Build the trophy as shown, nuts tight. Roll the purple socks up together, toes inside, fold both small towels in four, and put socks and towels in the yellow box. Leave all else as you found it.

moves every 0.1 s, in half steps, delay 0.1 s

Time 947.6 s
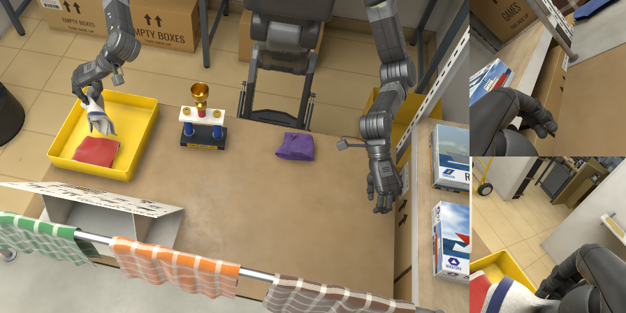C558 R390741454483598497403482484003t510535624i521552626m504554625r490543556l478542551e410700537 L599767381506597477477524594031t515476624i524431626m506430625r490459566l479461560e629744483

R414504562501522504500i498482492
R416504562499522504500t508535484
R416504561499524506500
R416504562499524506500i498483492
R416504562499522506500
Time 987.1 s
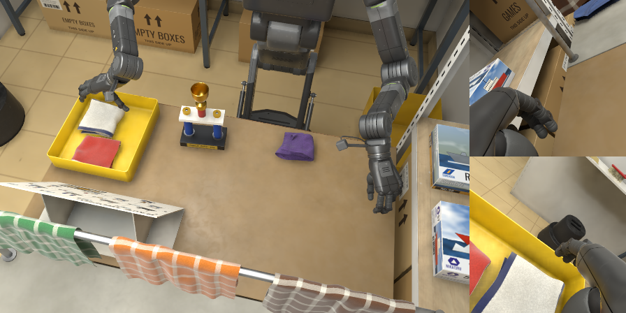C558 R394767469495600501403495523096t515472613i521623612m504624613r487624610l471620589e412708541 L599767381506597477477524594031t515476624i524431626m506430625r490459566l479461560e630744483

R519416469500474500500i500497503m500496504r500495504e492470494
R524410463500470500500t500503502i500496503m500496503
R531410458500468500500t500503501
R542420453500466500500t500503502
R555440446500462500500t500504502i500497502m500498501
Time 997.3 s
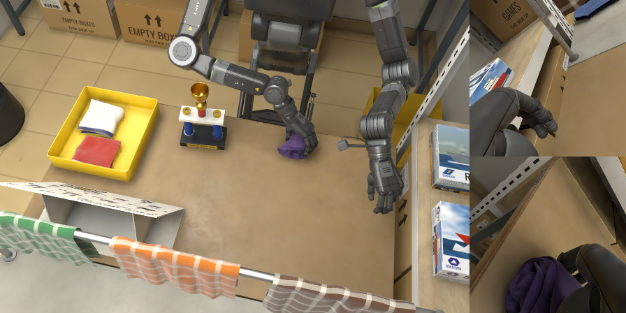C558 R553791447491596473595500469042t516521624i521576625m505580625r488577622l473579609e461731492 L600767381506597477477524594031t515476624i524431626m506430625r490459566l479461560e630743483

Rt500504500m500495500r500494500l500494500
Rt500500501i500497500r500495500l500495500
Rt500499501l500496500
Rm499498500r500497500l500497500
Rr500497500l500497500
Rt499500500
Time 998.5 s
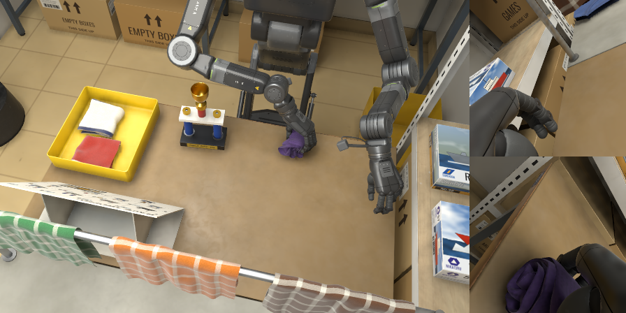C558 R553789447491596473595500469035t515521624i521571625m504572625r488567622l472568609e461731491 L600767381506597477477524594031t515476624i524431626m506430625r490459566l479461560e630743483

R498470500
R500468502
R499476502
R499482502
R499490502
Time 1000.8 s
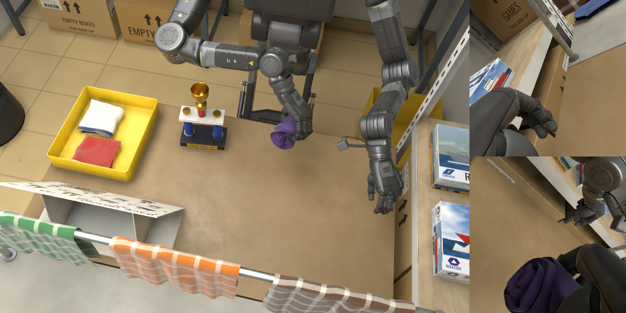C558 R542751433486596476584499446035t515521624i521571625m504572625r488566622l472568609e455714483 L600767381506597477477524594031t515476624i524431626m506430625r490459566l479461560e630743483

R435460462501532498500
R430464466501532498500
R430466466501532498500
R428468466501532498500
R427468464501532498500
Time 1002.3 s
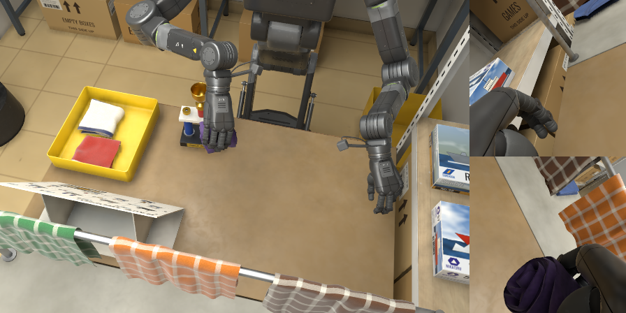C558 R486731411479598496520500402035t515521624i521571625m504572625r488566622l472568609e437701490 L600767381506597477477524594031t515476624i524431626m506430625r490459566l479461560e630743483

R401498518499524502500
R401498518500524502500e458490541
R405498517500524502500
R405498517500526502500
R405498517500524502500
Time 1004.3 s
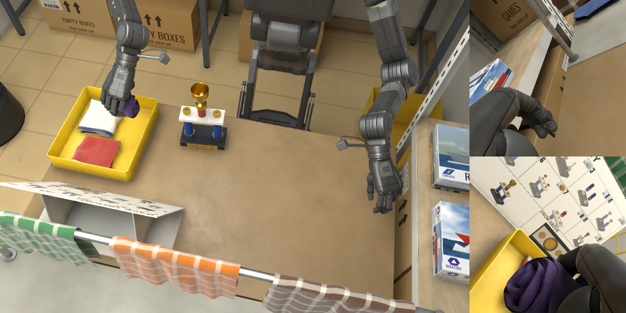C558 R414752456476597505478499403035t515521624i521571625m504572625r488566622l472568609e408693550 L599767381506597477477524594031t515476624i524431626m506430625r490459566l479461560e630744483

R500558543
R506554534
R509544527
R507538521
R504526516
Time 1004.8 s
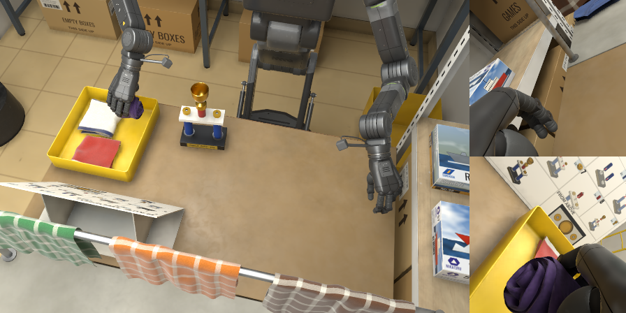C558 R414765465476597505478500402035t515521624i521571625m504572625r488566622l472568609e408691557 L599767381506597477477524594031t515476624i524431626m506430625r490459566l479461560e630744483

R504514509
R503506505
hold
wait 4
R504496499
hold
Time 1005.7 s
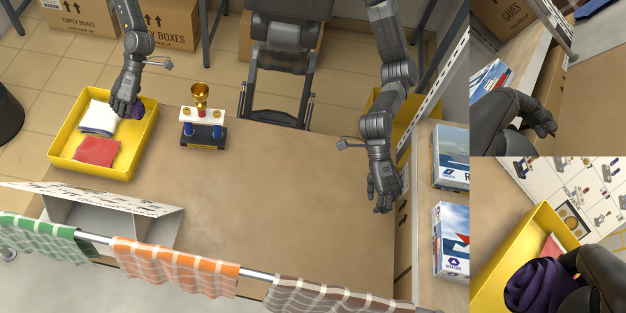C558 R414769466476597505478500403035t515521624i521571625m504572625r488566622l472568609e408692557 L599767381506597477477524594031t515476624i524431626m506430625r490459566l479461560e630744483

hold
hold
R502506500
R502516500
R502530500
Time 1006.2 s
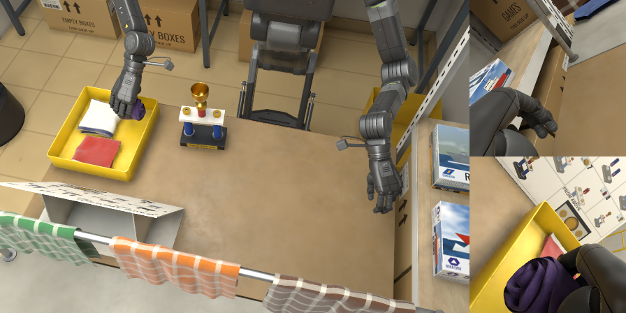C558 R415770466476597505478500402035t515521624i521571625m504572625r488566622l472568609e408692557 L599767381506597477477524594031t515476624i524431626m506430625r490459566l479461560e630744483

R500538500
R500542498
R500544498
R500546498
R500546498
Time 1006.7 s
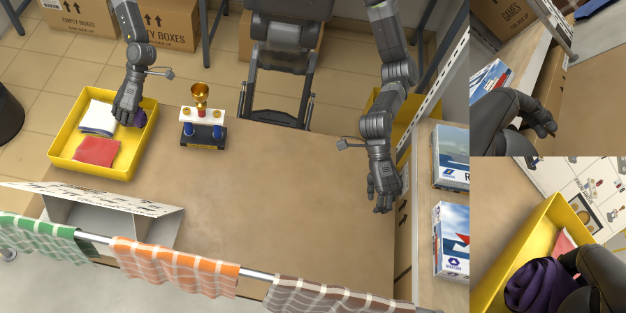C558 R414780466476597505478500403035t515521624i521571625m504572625r488566622l472568609e408697554 L599767381506597477477524594031t515476624i524431626m506430625r490459566l479461560e630744483

R500540498
R502536500
R500524500e502508489
R500516500
hold
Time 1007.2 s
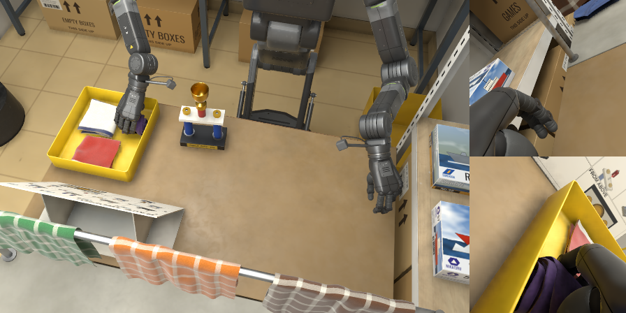C558 R414789465476597505478500402035t515521624i521570625m504572625r488566622l472568609e409702551 L599767381506597477477524594031t515476624i524431626m506430625r490459566l479461560e630744483

R502502501
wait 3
Rt500497500i500504501m500503501r500504501l500503500
Rt499483501i500518502m500518502r500520502l499516500
Rt500470499i500532499m500527501r500537499l496533494
Rt500468496i500533496m500530498r500536496l500532491
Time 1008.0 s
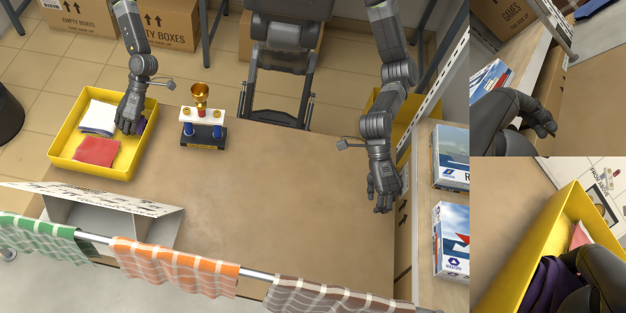C558 R414790465476597505478500403046t515516625i521577626m504578626r487573623l472574610e409702551 L599767381506597477477524594031t515476624i524431626m506430625r490459566l479461560e630744483

Ri500522495l501517494
Rt500489496m500513496r500511497l502509495
Rr500505499l501506497
hold
hold
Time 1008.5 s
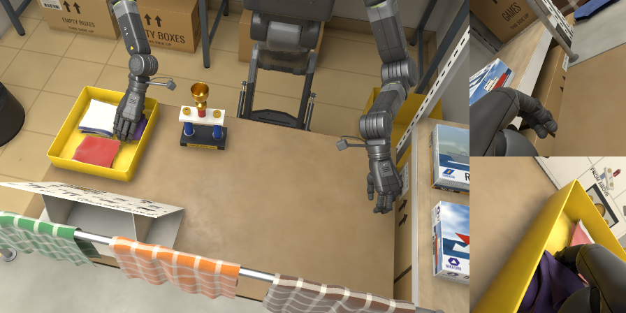C558 R414790465476597505478500403096t515483620i521611622m504610623r487611619l472607600e409702551 L599767381506597477477524594031t515476624i524431626m506430625r490459566l479461560e630744483

hold
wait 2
R500492502
R500484502
R502476500
R502470500
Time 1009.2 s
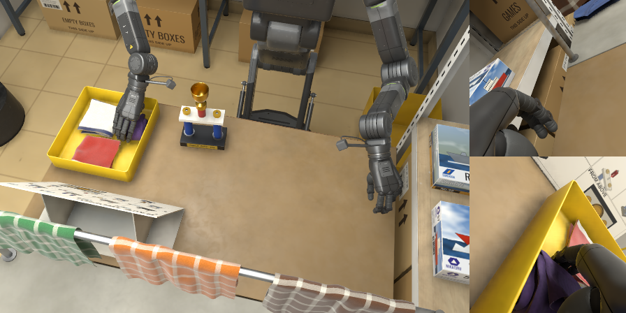C558 R414788465476597505478500403096t515483620i521611622m504611622r487612619l472609599e409701551 L599767381506597477477524594031t515476624i524431626m506430625r490459566l479461560e630744483

R502462501
R500454502
R502450501
R502450500
R500448502
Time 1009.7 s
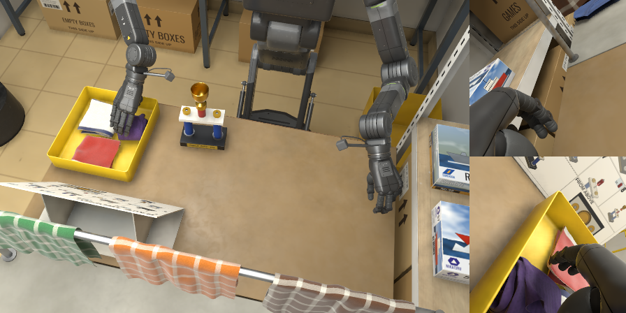C558 R414778465476597505478499402096t515483620i521611622m504611622r487612619l472609599e408697554 L599767381506597477477524594031t515476624i524431626m506430625r490459566l479461560e630744483

R499450502
R499452502
R499458502
R499464502
R500470500
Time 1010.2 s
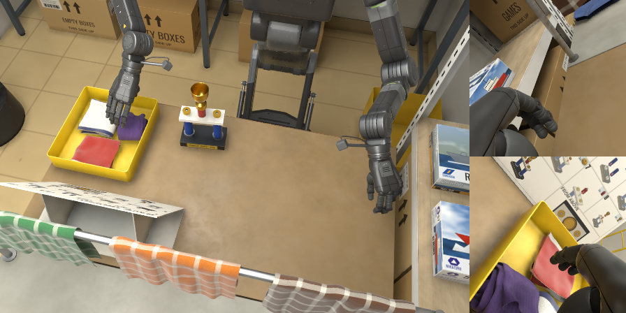C558 R413767465476597505478499403096t515483620i521611622m504611622r487612619l472609599e408692557 L599767381506597477477524594031t515476624i524431626m506430625r490459566l479461560e630744483

R500478500
R500486500
R500492502
hold
hold
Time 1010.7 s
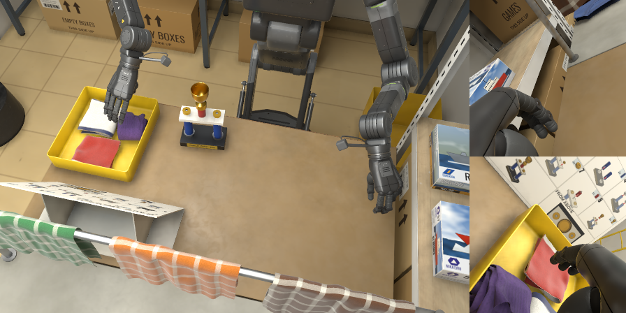C558 R413764465476597505478500403096t515483620i521611622m504611622r487612619l472609599e408690558 L599767381506597477477524594031t515476624i524431626m506430625r490459566l479461560e630744483

hold
R494494510498502499500t500495497i500506496m500506496r500506496l500505496 Lt500506500i500494500m500494500
R485488522497504497500t500492496i500508495m500508495r500508495l500507494 Lt500511500i500488500m500489500
R474480537496508493500t499494496 Lt500516500i500484500m500485500
R465474550496510491500t499497498i500503498 Lt500518500i500483500m500483500
R453466563495512489500t500499499 Lt500518500i500483500m500483500
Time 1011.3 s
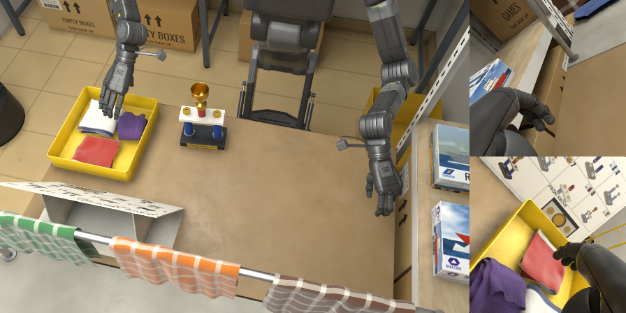C558 R409761470480598504474498403096t515476616i521618617m504619618r487619614l472616593e408686562 L599767381506597477477524594057t515489624i524416626m506417625r490459566l479461560e630744483

R447464570493514487500 Lt500517500i500485500m500482500
R444460575493516487500 Lt500514499i500486499m500485500
R446462575493516487500 Lm500491500
R446462573495514487500
R449466568495514487500e530444546
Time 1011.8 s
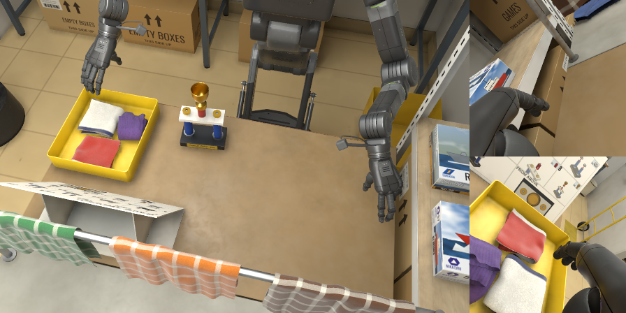C558 R396753488490600500462496408096t515475616i521618617m504619617r487620614l472616593e413669578 L599767382506597477477524594096t515511623i524395625m506394626r490459566l479461560e630744483

R456468558495512489500
R466474545496510491500
R476482530497506495500
R486488520497504497500
R494494510
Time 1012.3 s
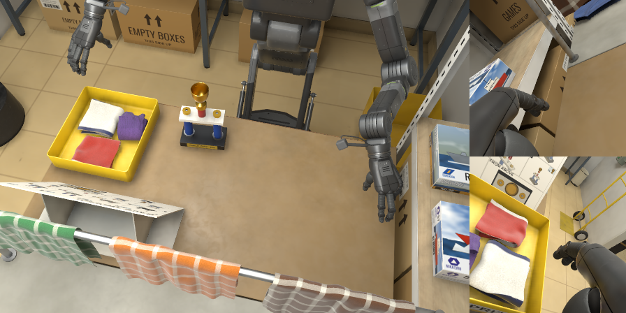C558 R387747500498600496454496411096t515475616i521618617m504619617r487620614l472616593e419658586 L599767382506597477477524594096t515512623i524395625m506394626r490459566l479461560e630743483

R499496502500502500500
hold
R504498499
hold
hold
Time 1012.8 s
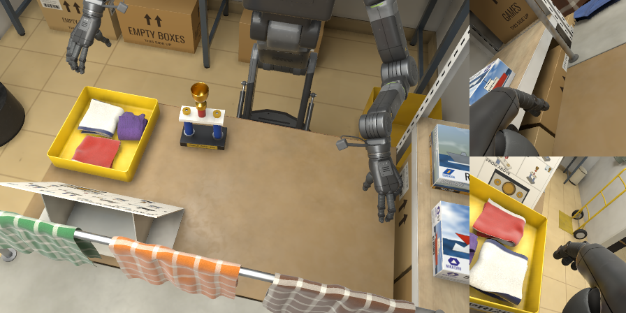C558 R386746501498600496453496412096t515475616i521618617m504619617r487620614l472616593e419656586 L599767382506597477477524594096t515512623i524395625m506394626r490459566l479461560e630743483

hold
hold
L505502497
hold
hold
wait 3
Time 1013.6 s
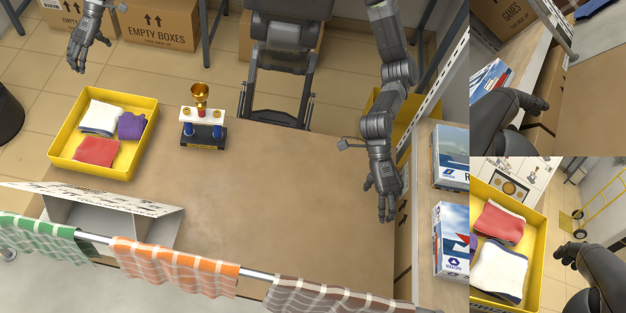C558 R387746501498600496453496412096t515475616i521618617m504619617r487620614l472616593e419656586 L600767381506597477477524594096t515512623i524395625m506394626r490459566l479461560e630743483

hold
hold
hold
hold
hold
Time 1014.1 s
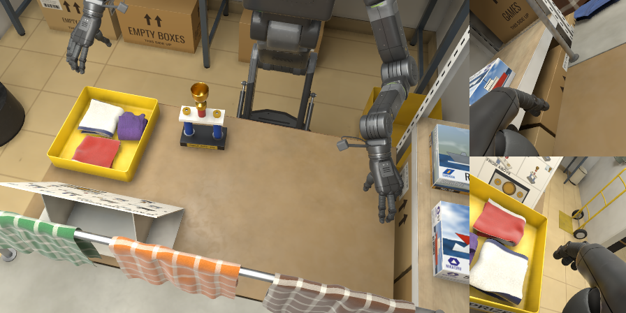C558 R387746501498600496453496412096t515475616i521618617m504619617r487620614l472616593e419656586 L600767381506597477477524594096t515512623i524395625m506394626r490459566l479461560e630743483

done
